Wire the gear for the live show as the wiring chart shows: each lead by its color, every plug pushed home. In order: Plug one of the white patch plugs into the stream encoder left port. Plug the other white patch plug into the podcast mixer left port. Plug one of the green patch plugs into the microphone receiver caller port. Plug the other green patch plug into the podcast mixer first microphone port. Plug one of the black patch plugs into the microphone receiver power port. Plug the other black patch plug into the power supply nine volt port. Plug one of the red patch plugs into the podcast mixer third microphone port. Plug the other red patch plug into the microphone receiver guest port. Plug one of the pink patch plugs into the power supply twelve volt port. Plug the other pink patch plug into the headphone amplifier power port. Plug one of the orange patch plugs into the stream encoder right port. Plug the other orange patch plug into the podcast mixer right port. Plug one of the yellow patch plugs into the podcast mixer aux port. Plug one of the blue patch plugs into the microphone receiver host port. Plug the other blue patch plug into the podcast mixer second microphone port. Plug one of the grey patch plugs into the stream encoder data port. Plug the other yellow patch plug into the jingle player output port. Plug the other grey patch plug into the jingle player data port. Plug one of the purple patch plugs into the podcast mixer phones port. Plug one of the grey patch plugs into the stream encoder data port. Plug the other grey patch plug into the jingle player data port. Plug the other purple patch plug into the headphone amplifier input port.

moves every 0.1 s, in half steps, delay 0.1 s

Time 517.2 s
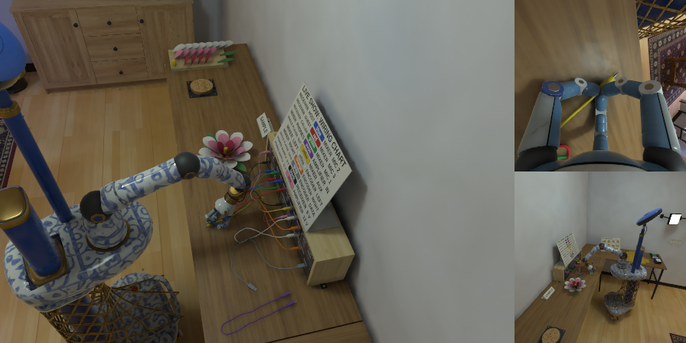C548 R473855489450583474423472557005t500490633i510505630m492506633e455745474

R500472500t500504497i497499499m506495496
R500468500t500505497i496498498m507495495
R500460500t500506496i496498498
R500450500i496498498m508494494
R500440500t500506496
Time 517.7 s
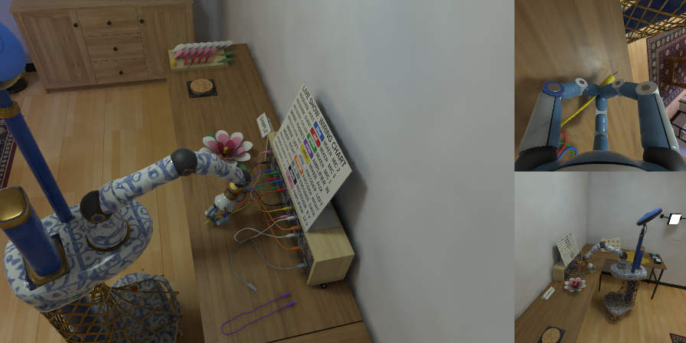C548 R473845489450583474423472557002t500491632i506504629m492507633e453738473

R500438500
R500440500t500507496i497498498m509493493
R500448500498502501500t500508495i495497497m510492492
R500460500
R500474500
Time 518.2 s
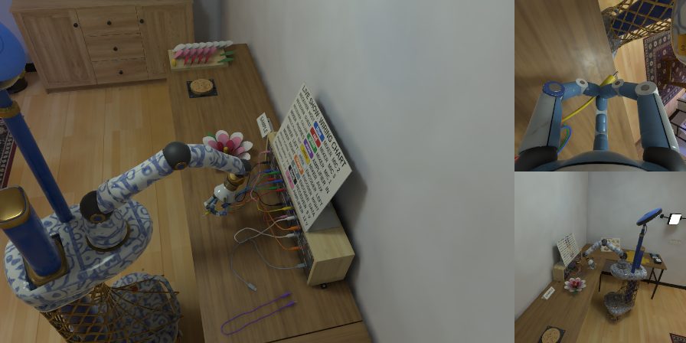C548 R473831489450583474423472558001t500491633i506503629m493507633e449730471

hold
hold
hold
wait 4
R503494497500506500500
R508488492500514500500
